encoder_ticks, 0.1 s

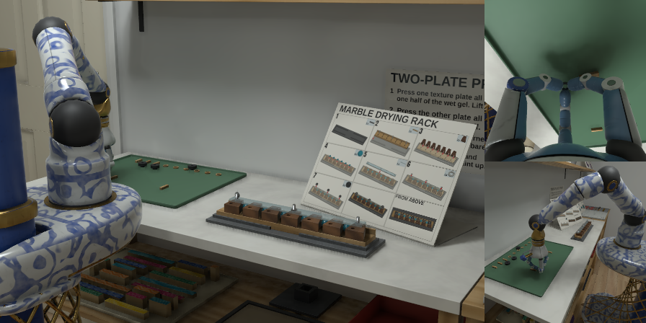R joints -60 54 -29 85 31 50 64, 464 351 29, -1 0 -100, 72 -70 -1, 10, tips 0 -13 132, 11 6 132, -11 6 132. Torso joints 532. Base. Camera -942 -1125 597, 80 54 -26, 56 -83 -1
1371,2659,1718,3011,2401,2620,2780,10,0,-13,132,11,6,132,-11,6,132,532,0,0,2048

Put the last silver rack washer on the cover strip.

1371,2644,1708,3042,2410,2610,2756,0,0,-9,130,7,4,130,-7,4,130,532,0,0,2048
